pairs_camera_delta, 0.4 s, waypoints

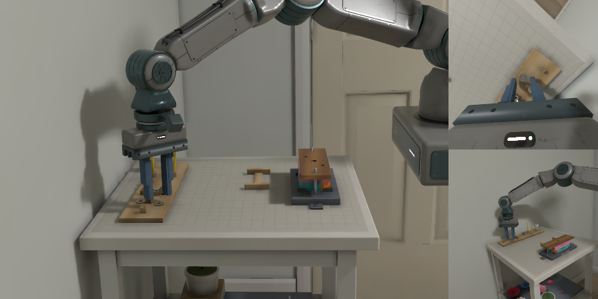R -123 76 1195, 3 96 26, -82 17 -55, 29. Base. Camera 1242, -4 -96 -26

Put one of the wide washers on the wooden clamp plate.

position x=+0 y=+16 z=+4 | base forward=+0 left=+0 turn_left=+0.0
